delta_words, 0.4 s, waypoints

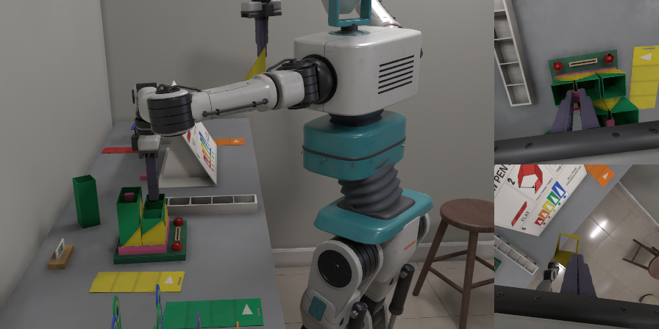R 42 319 1963, 0 100 0, 82 0 58, 0. L -252 588 1433, -1 100 0, 7 0 -100, 13. Base. Camera 719, -1 34 94, 100 2 0

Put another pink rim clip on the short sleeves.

R right 0 close 1 L right 1 down 5 away 1 close 3 B500500500
